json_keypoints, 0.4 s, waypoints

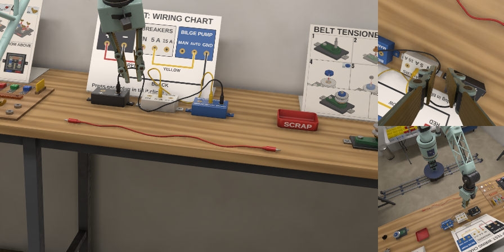R 1123 22 130, 32 -10 -94, -23 96 -18, 23. Camera -377 -323 586, 92 10 -37, 14 -99 7
{"arm": {"points": [1083.8, 34.0, 242.7, 1127.5, 1.4, 133.7, 1117.7, 42.5, 125.9]}}

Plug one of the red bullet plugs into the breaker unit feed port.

{"arm": {"points": [1059.9, -35.5, 256.2, 1090.4, -87.6, 149.0, 1066.5, -41.6, 133.5]}}
